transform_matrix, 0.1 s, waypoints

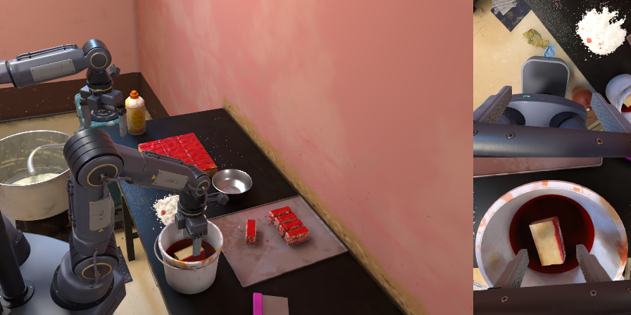R 251 -382 139, 0 1 -100, -70 -71 -1, 66. L 375 -43 362, 0 0 -100, 0 -100 0, 110. Camera -533 -733 1039, 78 24 -57, 34 -94 7
right matrix: 0.712 -0.702 0.000 0.251 -0.702 -0.712 0.007 -0.382 -0.005 -0.005 -1.000 0.139; gripper: 0.066
left matrix: 1.000 0.000 -0.002 0.375 0.000 -1.000 0.001 -0.043 -0.002 -0.001 -1.000 0.362; gripper: 0.110

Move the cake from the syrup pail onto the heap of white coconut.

right matrix: 0.767 -0.641 0.003 0.254 -0.641 -0.767 0.002 -0.376 0.002 -0.003 -1.000 0.129; gripper: 0.063
left matrix: 1.000 0.000 -0.001 0.375 0.000 -1.000 0.001 -0.043 -0.001 -0.001 -1.000 0.362
